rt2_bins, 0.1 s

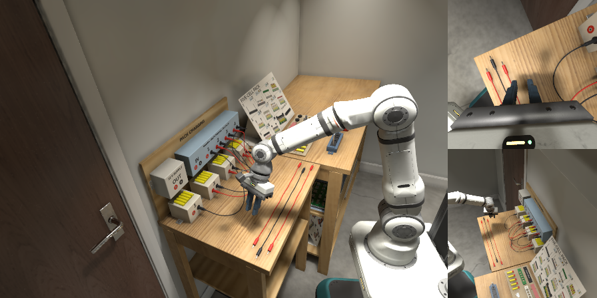R 539 -6 96, 23 25 -94, 75 -66 1, 21. Base. Camera 454 681 821, 18 -81 -55, -98 -14 -12

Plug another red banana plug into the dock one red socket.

0 124 138 120 128 128 142 206 128 128 128
